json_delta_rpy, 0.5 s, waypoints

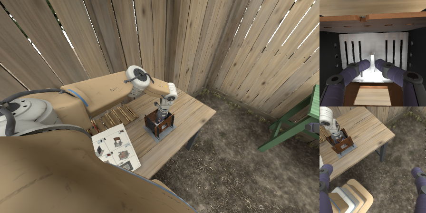R 363 -170 554, 49 47 -73, 62 -78 -8, 126, tips 0 -74 146, 0 74 147. L 457 319 77, -2 19 -98, 98 -21 -6, 7, tips 0 11 146, 0 -12 147. Base. Head 36 46. Camera 82 47 714, 56 41 -72, 59 -81 0

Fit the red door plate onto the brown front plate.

{"right": {"position": {"x": -0.5, "y": 0.0, "z": 0.2}}, "left": {"position": {"x": 0.4, "y": 1.1, "z": 116.7}, "rotation": {"roll": 0.0, "pitch": 0.1, "yaw": 0.0}, "grip": 0.24, "thumb": {"thumb_x": 0.0, "thumb_y": 12.3, "thumb_z": 0.1}, "index": {"index_x": 0.0, "index_y": -11.8, "index_z": 0.1}}, "base": {"forward": -0.2, "left": 0.1, "turn_left": 0.0}}
